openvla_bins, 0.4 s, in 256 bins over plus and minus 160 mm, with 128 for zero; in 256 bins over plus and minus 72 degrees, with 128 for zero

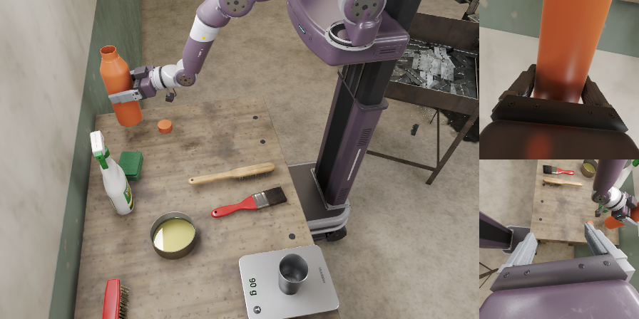R -29 -483 1115, 2 99 12, -88 7 -46, 94. L -369 -215 1082, -97 17 19, 1 77 -63, 82. Camera 882, 0 -64 -76

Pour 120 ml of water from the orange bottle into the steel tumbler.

128 128 128 128 128 128 255 139 141 119 132 126 125 195
